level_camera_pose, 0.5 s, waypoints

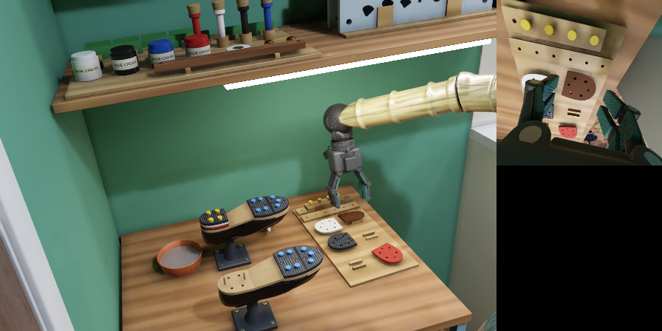R 221 721 1116, 8 96 -26, 98 -2 22, 78. Base. Camera 792, -5 46 88, 100 10 0
R555680529508596474598498522078 B500500500

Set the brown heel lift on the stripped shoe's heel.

R556689527508597476598497522078
